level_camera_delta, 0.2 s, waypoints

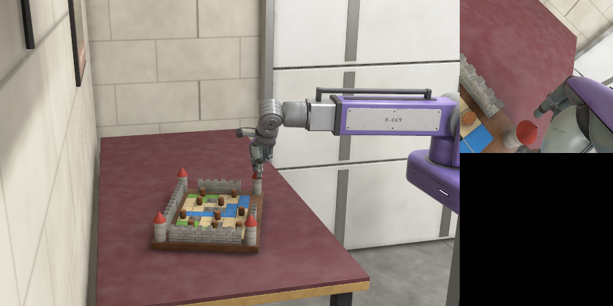R 80 577 1560, 2 100 -4, -17 4 99, 21, tips 15 19 122, 15 77 123, 6 35 85, -8 32 78, -18 32 70. Base. Camera 672, 0 32 95, 100 1 0

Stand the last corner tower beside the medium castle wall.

R501453500500500500507t500494500i500505500m500502502r500500500l500501501 B500500500
